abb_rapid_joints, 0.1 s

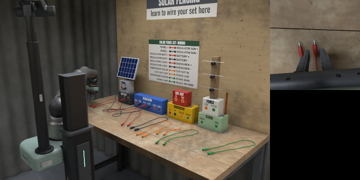R joints 48 69 -1 35 8 86 -147, 513 -501 50, -2 21 -98, 99 12 0, 25. Torso joints 485. Base. Camera -1193 587 630, 71 -66 -24, -68 -73 -1
MoveAbsJ [48.5,68.8,-1.3,35.0,7.9,86.2,-147.4], vmax, fine, tool0;
g_MoveTo 24.5;
Set_torso [485.3];
Set_base [0.0,0.0,0.0];

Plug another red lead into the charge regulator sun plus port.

MoveAbsJ [48.5,68.9,-1.3,35.1,7.9,85.9,-147.3], vmax, fine, tool0;
Set_base [-0.1,0.0,0.0];
